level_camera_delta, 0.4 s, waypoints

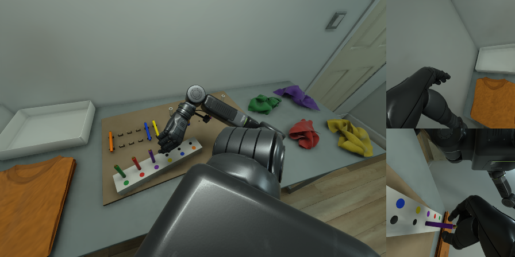R -99 439 288, -73 66 -17, 12 -12 -99, 13, tips 15 27 124, 15 67 126, 6 43 72, -10 41 65, -22 40 57. L -518 -3 38, 0 100 0, 87 0 -49, 96, tips 15 12 123, 21 -106 124, 4 -106 125, -13 -107 122, -28 -104 102. Base. Head -61 48. Camera 1370, 3 76 65, 100 -4 0

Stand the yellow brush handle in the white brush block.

R495494549479526468501t500500500i500500500m499500501r500500501l501500502 L500500500 B500500500 E501500
